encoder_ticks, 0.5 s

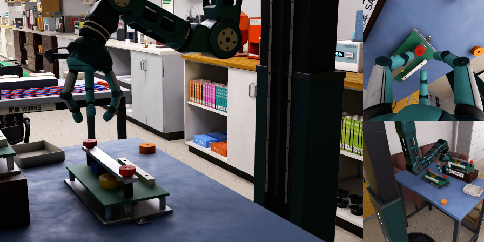R joints -1 -1 118 12 -79 163, 428 29 990, -1 0 -100, -94 -33 1, 49, tips 0 -33 153, 28 16 152, -28 16 152. Torso joints 843. Base. Camera 682 1066 1202, -40 -89 -21, -91 41 -1
2033,2037,3389,2181,1152,3906,49,0,-33,153,28,16,152,-28,16,152,843,0,0,2048

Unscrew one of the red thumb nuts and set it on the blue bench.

2034,2040,3383,2181,1155,3905,49,0,-33,153,28,16,153,-28,16,153,843,10,0,2053
